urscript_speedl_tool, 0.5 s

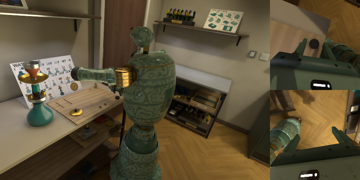R 327 542 1560, 0 100 0, 54 0 84, 110. L -70 656 1215, 23 87 44, 88 0 -47, 54. Base. Camera 716, 6 44 89, 99 -13 0

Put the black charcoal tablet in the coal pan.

speedl(in_tool([0.000, 0.000, 0.000, 0.00, 0.00, 0.00]), a=5) # right
rq_move(0) # right
speedl(in_tool([-0.004, 0.001, 0.009, 0.00, -0.01, 0.00]), a=5) # left
rq_move(130) # left
set_base([0.000, 0.000, 0.000])
